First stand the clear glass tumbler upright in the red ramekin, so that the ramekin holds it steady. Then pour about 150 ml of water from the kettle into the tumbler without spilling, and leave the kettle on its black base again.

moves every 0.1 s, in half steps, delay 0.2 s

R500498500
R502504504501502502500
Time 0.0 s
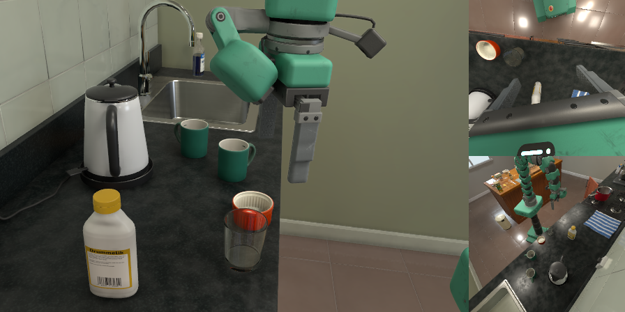C526 R518557364499600500523500403110e574468362

R502512508500504504500
R501524521500510509500
R498540534501516515500
R498552543502522519500
R499560549501524521500
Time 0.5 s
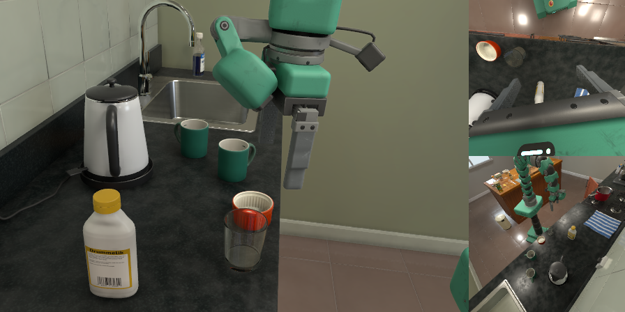C526 R518562368493600500516502401110e576469364

R496562553502526523500
R499564554502526523500
R499562554503526525500
R499562554501526526500
R498560552501526526500
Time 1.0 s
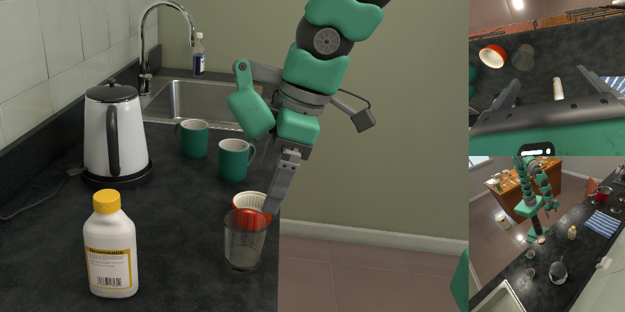C526 R517580381475597506492504400110e578476370

R497562555502526523500
R501560553504524522500
R499554549503524521500
R500542538501518517500
R500528527502512513500
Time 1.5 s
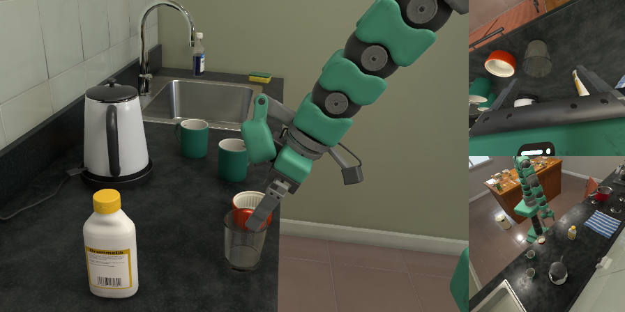C526 R517597395458590515469501405110e575487375

R500512513502506508500
hold
hold
hold
hold
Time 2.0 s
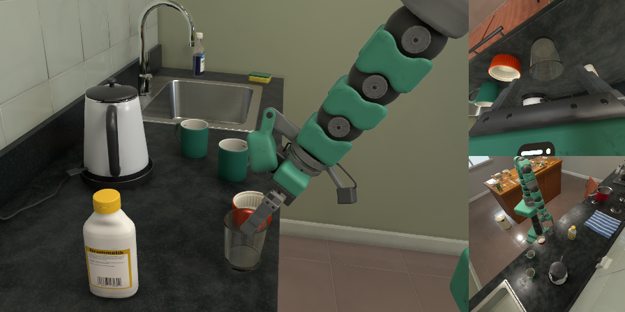C526 R517601399454587518464500407110e573490377

hold
hold
R500496500
hold
hold
